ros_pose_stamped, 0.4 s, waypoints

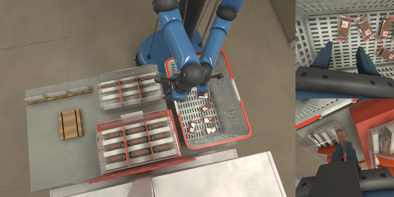R 575 165 387, 14 -18 -97, 87 49 3, 12. L 381 289 134, -5 20 -98, 90 43 4, 56. Base. Camera 828 198 1210, -23 -13 -96, -48 88 0
right_pose: {position: {x: 0.5751, y: 0.1645, z: 0.3874}, orientation: {x: 0.504, y: 0.856, z: -0.045, w: 0.107}}
right_gripper: {position: 0.0123}
left_pose: {position: {x: 0.3806, y: 0.2893, z: 0.1343}, orientation: {x: -0.528, y: -0.843, z: -0.072, w: 0.074}}
left_gripper: {position: 0.0557}
base: {forward: 0.0000, left: 0.0000, turn_left: 0.000}

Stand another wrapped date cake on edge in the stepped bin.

right_pose: {position: {x: 0.5678, y: 0.0788, z: 0.3766}, orientation: {x: 0.456, y: 0.885, z: 0.036, w: 0.079}}
right_gripper: {position: 0.0116}
left_pose: {position: {x: 0.3762, y: 0.2965, z: 0.1003}, orientation: {x: -0.517, y: -0.850, z: -0.056, w: 0.087}}
